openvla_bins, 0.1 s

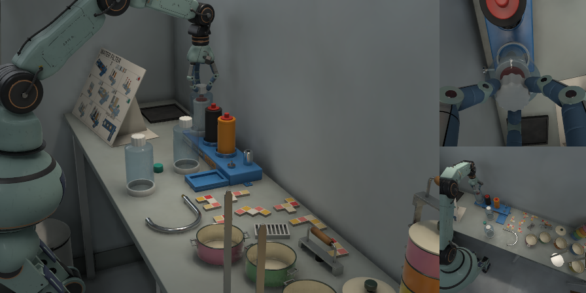R -66 -212 1945, 0 92 39, -98 -8 19, 33, tips 0 -25 147, 23 11 147, -19 13 146. Base. Camera 777, 1 -92 -39

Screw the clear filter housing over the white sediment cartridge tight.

128 128 128 128 161 142 34 128 130 127 125 127 126 129 127 126 128 128 128
